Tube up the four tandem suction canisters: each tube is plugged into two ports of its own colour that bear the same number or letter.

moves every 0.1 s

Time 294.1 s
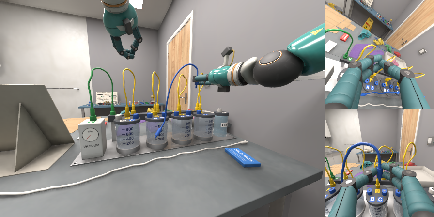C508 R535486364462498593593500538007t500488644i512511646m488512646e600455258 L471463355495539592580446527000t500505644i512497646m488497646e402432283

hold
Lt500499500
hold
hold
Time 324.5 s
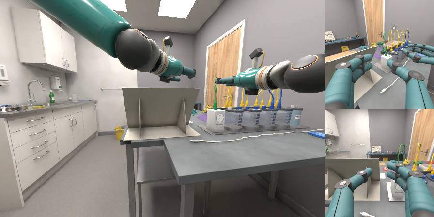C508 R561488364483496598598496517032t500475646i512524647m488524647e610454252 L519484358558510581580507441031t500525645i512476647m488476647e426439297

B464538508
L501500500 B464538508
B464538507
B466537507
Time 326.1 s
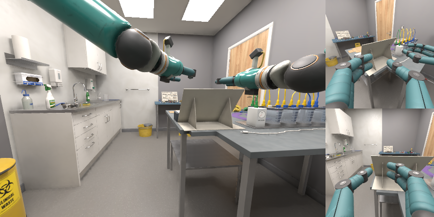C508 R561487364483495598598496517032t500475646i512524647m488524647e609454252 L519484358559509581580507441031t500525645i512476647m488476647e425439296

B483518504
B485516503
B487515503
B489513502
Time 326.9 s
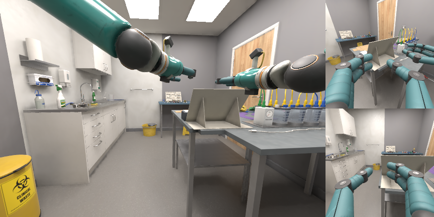C508 R561487364483495598598496517032t500475646i512524647m488524647e607454251 L519484358558509581580507441031t500525645i512476647m488476647e424439296

hold
B501501500
B505502502
B510504504
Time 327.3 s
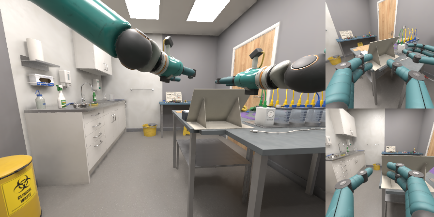C508 R561487364483495598598496517032t500475646i512524647m488524647e607454251 L519484358558509581580508441031t500525645i512476647m488476647e423439295

B515507507
B521510509
B526512511
B531514513
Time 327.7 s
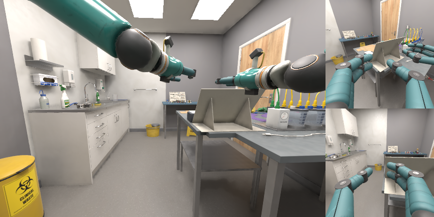C508 R561488364483495598598496517032t500475646i512524647m488524647e608454249 L519484358558509581580507441031t500525645i512476647m488476647e424439294

B535516515
B540518517
B544520519
B548522520
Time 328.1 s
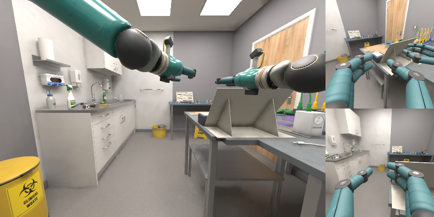C508 R561487364483495598598496517032t500475646i512524647m488524647e608454248 L519484358558509581580507441031t500525645i512476647m488476647e424439293

B551524522
B555525523
B558527524
B560528525
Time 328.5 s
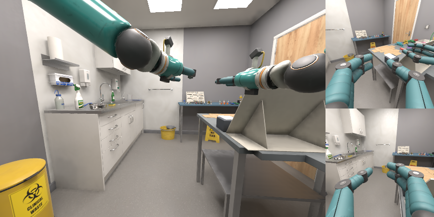C508 R561488364483495598598496517032t500475646i512524647m488524647e608454246 L519484358558510581580507441031t500525645i512476647m488476647e425439292

B562529527
B563529527
B565530528
B565531528
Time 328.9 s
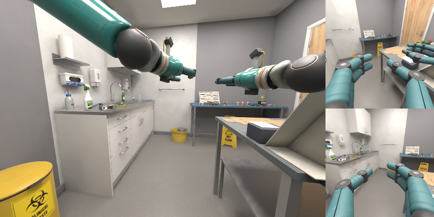C508 R561488364483495598598496517032t500475646i512524647m488524647e608454246 L519484358558510581580507441031t500525645i512476647m488476647e425439292

B565531528
B566531528
B566531528
B565530528
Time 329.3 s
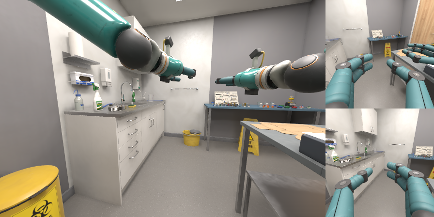C508 R561488364483496598598496517032t500475646i512524647m488524647e608454246 L519484358559510581580507441031t500525645i512476647m488476647e425439292

B563529527
B561529526
B559528525
B557526524
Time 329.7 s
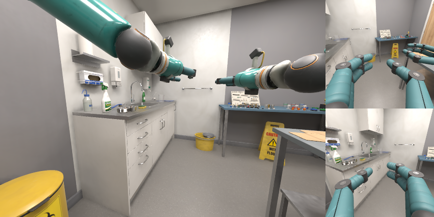C508 R561488364483496598598496517032t500475646i512524647m488524647e608454247 L519484358559510581580507441031t500525645i512476647m488476647e425439292

B554525523
B551524522
B547522520
B544520518
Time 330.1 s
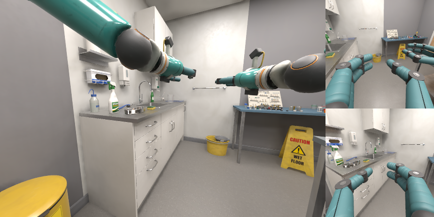C508 R561488364483496598598496517032t500475646i512524647m488524647e608454248 L519484358559510581580507441031t500525645i512476647m488476647e424439293

B540517517
B535515515
B530514513
B525512510
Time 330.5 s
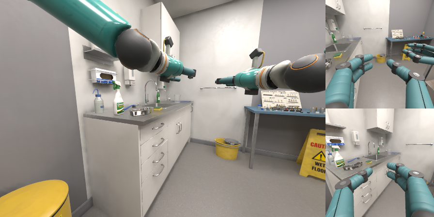C508 R561488364483496598598496517032t500475646i512524647m488524647e607454249 L519484358559510581580507441031t500525645i512476647m488476647e424439294

B520509508
B515506507
B509504504
B504502502
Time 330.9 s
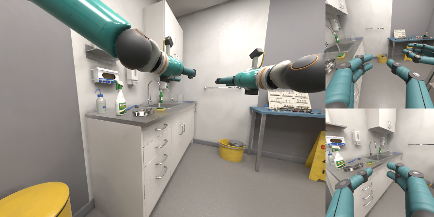C508 R561488364483496598598496517032t500475646i512524647m488524647e607454251 L519484358559510581580507441031t500525645i512476647m488476647e423439295

B502500500
B504500498
B508501497
B512502496
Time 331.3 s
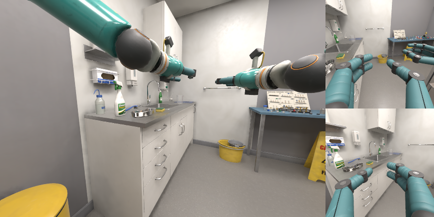C508 R561488364483495598598496517032t500475646i512524647m488524647e607454251 L519484358558509581580507441031t500525645i512476647m488476647e423439295

B516502494
B519502492
B523502491
B526502490
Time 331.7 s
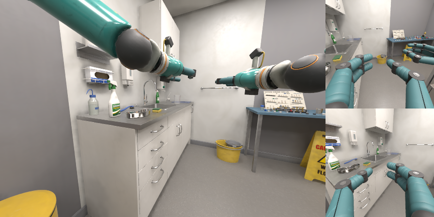C508 R561487364483495598598496517032t500475646i512524647m488524647e607454250 L519484358558509581580507441031t500525645i512476647m488476647e423439294

B529503489
B533503487
B536503486
B539503485
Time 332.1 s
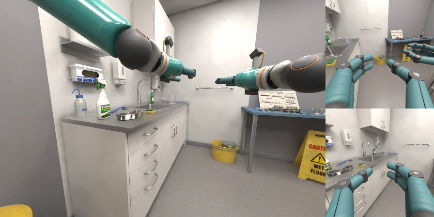C508 R561487364483495598598496517032t500475646i512524647m488524647e607454250 L519484358558509581580507441031t500525645i512476647m488476647e422439293

B542504484
B545504482
B548504481
B551504480
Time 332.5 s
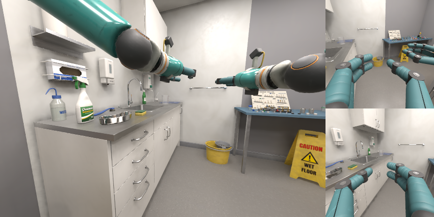C508 R561487364483495598598496517032t500475646i512524647m488524647e606454249 L519484358558509581580507441031t500525645i512476647m488476647e422439292

B553505480
B556505478
B558505477
B560505476
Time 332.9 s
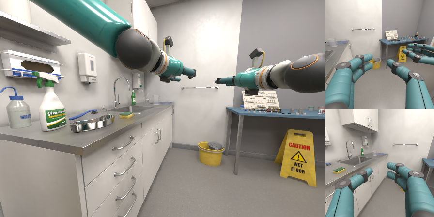C508 R561488364483495598598496517032t500475646i512524647m488524647e606454249 L519484358558509581580507441031t500525645i512476647m488476647e422439291

B563505476
B565505475
B566505474
B567505474
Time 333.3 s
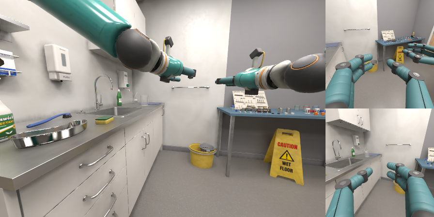C508 R561488364483496598598496517032t500475646i512524647m488524647e606454249 L519484358558510581580507441031t500525645i512476647m488476647e422439291

B569506473
B571506473
B573506472
B573505471
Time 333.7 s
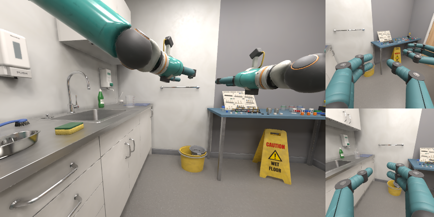C508 R561488364483496598598496517032t500475646i512524647m488524647e606454248 L519484358558510581580507441031t500525645i512476647m488476647e422439291

B573505471
B575506471
B575506471
B575506471
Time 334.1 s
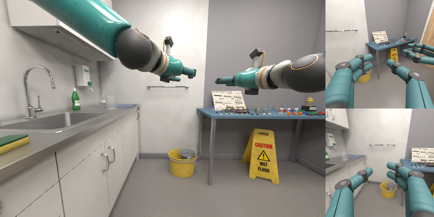C508 R561488364483496598598496517032t500475646i512524647m488524647e606454248 L519484358558510581580507441031t500525645i512476647m488476647e422439290

B575506471
B576506470
B575505471
B575505471
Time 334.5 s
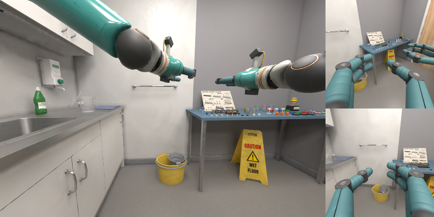C508 R561488364483496598598496517032t500475646i512524647m488524647e606454248 L519484358558510581580507441031t500525645i512476647m488476647e422439290

B573506471
B572506471
B572506472
B572506473
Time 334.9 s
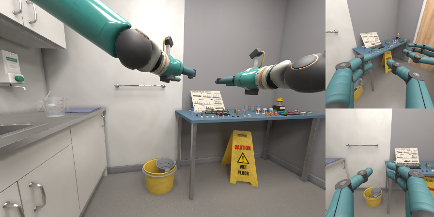C508 R561487364483495598598496517032t500475646i512524647m488524647e606454249 L519484358558509581580507441031t500525645i512476647m488476647e422439291

B570505473
B568505473
B567505474
B565506475
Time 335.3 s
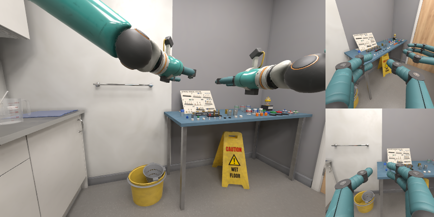C508 R561487364483495598598496517032t500475646i512524647m488524647e606454249 L519484358558509581580507441031t500525645i512476647m488476647e422439291

B563505475
B561505476
B559505477
B557505478
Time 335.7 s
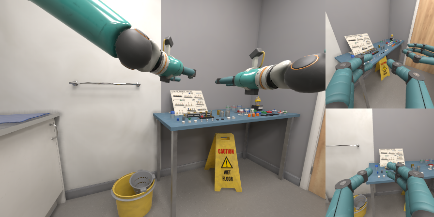C508 R561488364483496598598496517032t500475646i512524647m488524647e606454249 L519484358558510581580507441031t500525645i512476647m488476647e422439292

B554504479
B551504480
B548504481
B546504482
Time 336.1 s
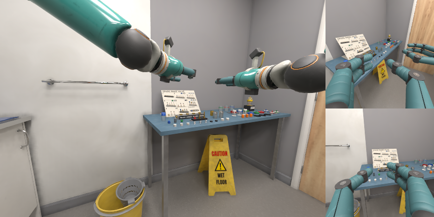C508 R561488364483496598598496517032t500475646i512524647m488524647e606454249 L519484358558510581580507441031t500525645i512476647m488476647e422439292

B543504483
B540504485
B537504486
B534503487
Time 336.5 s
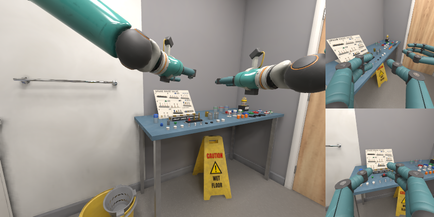C508 R561488364483496598598496517032t500475646i512524647m488524647e607454250 L519484358558510581580507441031t500525645i512476647m488476647e422439293

B530503488
B526502490
B523502491
B520502492
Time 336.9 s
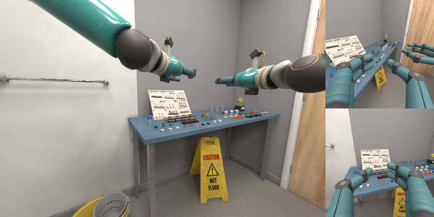C508 R561488364483496598598496517032t500475646i512524647m488524647e607454250 L519484358558510581580507441031t500525645i512476647m488476647e423439294

B517502493
B513501495
B509501497
B505501498
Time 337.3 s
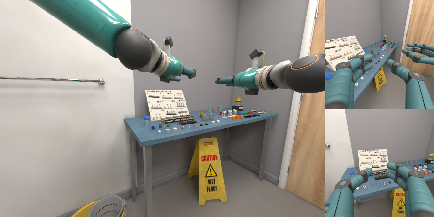C508 R561488364483496598598496517032t500475646i512524647m488524647e607454251 L519484358558510581580507441031t500525645i512476647m488476647e423439295

hold
hold
hold
hold
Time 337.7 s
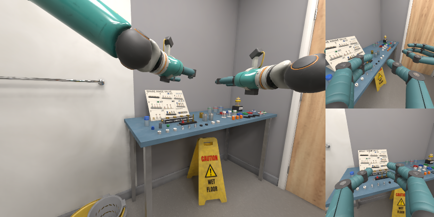C508 R561488364483495598598496517032t500475646i512524647m488524647e607454251 L519484358558509581580507441031t500525645i512476647m488476647e423439295

hold
hold
B503499497
B508497493
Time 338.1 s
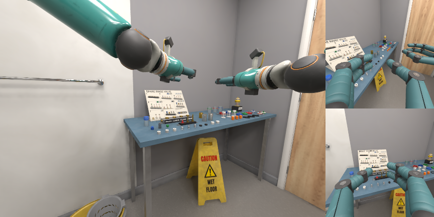C508 R561487364483495598598496517032t500475646i512524647m488524647e607454252 L519484358558509581580507441031t500525645i512476647m488476647e423439295

B515495488
B520493484
B526491479
B531489475
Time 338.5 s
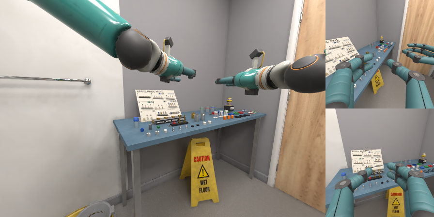C508 R561487364483495598598496517032t500475646i512524647m488524647e606454251 L519484358558509581580507441031t500525645i512476647m488476647e421439293

B536487471
B540485467
B544483463
B548481459
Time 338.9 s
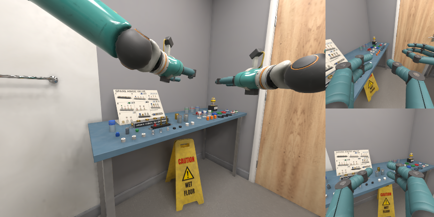C508 R561488364483496598598496517032t500475646i512524647m488524647e605454251 L519484358558509581580507441031t500525645i512476647m488476647e420439292

B552480456
B556479454
B559477452
B561476449
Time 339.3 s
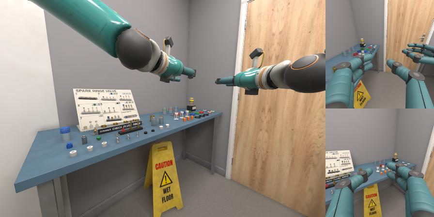C508 R561488364483496598598496517032t500475646i512524647m488524647e604454250 L519484358558510581580507441031t500525645i512476647m488476647e420439291

B563475447
B565474445
B566474444
B567474444
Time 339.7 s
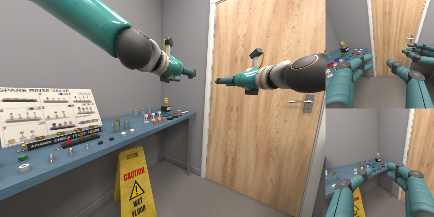C508 R561488364483496598598496517032t500475646i512524647m488524647e604454250 L519484358558510581580507441031t500525645i512476647m488476647e419439290

B568473443
B568473444
B567473444
B566474444
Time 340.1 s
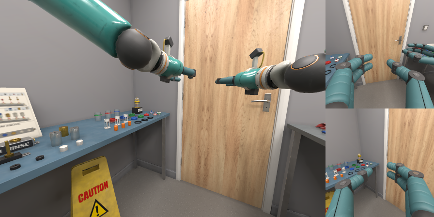C508 R561488364483496598598496517032t500475646i512524647m488524647e604454250 L519484358558510581580507441031t500525645i512476647m488476647e419439290

B565474445
B562475448
B561476450
B558478452
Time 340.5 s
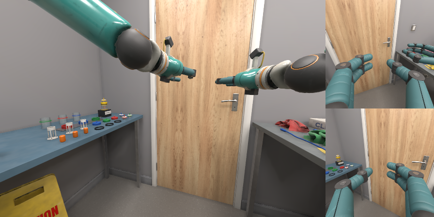C508 R561488364483496598598496517032t500475646i512524647m488524647e604454250 L519484358558510581580507441031t500525645i512476647m488476647e420439291

B555479454
B551481457
B547482460
B543484464
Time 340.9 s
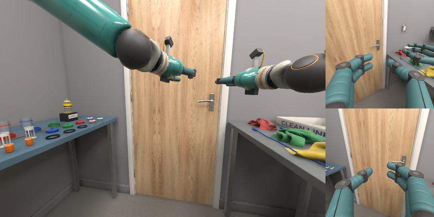C508 R561488364483496598598496517032t500475646i512524647m488524647e605454250 L519484358558510581580507441031t500525645i512476647m488476647e420439292

B539485468
B534487472
B529490476
B524492480
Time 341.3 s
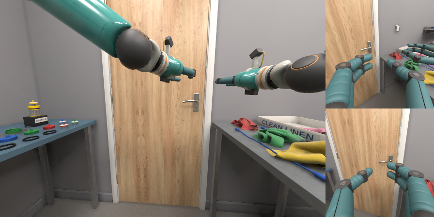C508 R561488364483496598598496517032t500475646i512524647m488524647e606454251 L519484358558510581580507441031t500525645i512476647m488476647e421439293

B518494485
B513495489
B507497494
hold
